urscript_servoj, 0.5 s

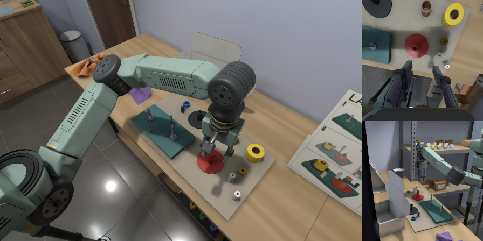R joints -11 108 70 100 68 105 86, 571 -313 155, -1 0 -100, 0 -100 0, 48. Torso joints 555. Base. Camera 302 -387 629, 51 37 -77, 54 -84 -4
servoj([-0.1953, 1.8806, 1.2295, 1.7386, 1.1899, 1.8343, 1.4939])
rq_move(154)
set_torso([0.555])
set_base([0.000, 0.000, 0.0000])

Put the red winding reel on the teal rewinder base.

servoj([-0.2631, 1.8319, 1.3187, 1.7526, 1.2630, 1.7598, 1.5895])
